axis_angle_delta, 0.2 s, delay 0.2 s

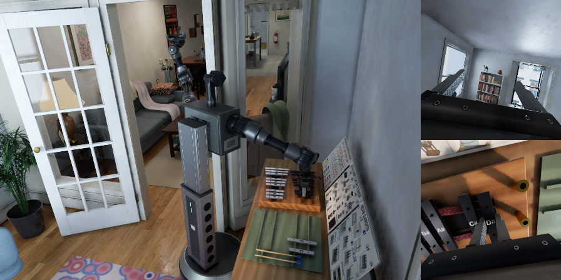R 409 -491 78, 0 -1 -100, -81 -58 0, 21. L 175 491 1081, -63 -71 33, -75 66 -3, 110. Base. Camera -1086 -1409 1241, 57 71 -40, 76 -64 -6

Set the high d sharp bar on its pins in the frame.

right position: 0.0 0.0 -1.0; rotation: 0.64 -0.77 -0.03 0.1; gripper: 1.2
left position: 0.0 0.0 0.0
base: 0.0 0.0 0.0
